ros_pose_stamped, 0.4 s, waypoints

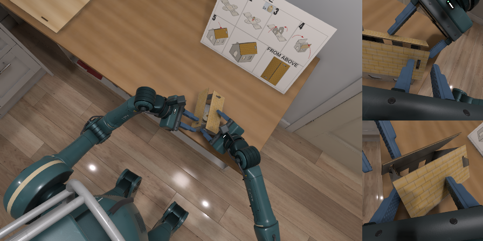R 532 -65 863, 33 76 -56, 93 -15 35, 80. L 480 -18 896, 25 -73 -64, -95 -32 0, 30. Base. Camera 251 -123 1765, 24 16 -96, 56 -83 0
right_pose: {position: {x: 0.5324, y: -0.0651, z: 0.8632}, orientation: {x: -0.619, y: -0.629, z: -0.439, w: 0.166}}
right_gripper: {position: 0.0798}
left_pose: {position: {x: 0.4803, y: -0.0176, z: 0.8961}, orientation: {x: 0.736, y: -0.528, z: 0.344, w: 0.246}}
left_gripper: {position: 0.0302}
base: {forward: 0.0000, left: 0.0000, turn_left: 0.000}

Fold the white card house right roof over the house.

right_pose: {position: {x: 0.5322, y: -0.0647, z: 0.8614}, orientation: {x: -0.620, y: -0.629, z: -0.437, w: 0.168}}
right_gripper: {position: 0.0794}
left_pose: {position: {x: 0.4856, y: -0.0313, z: 0.8863}, orientation: {x: 0.739, y: -0.525, z: 0.345, w: 0.244}}
base: {forward: 0.0000, left: -0.0002, turn_left: 0.000}
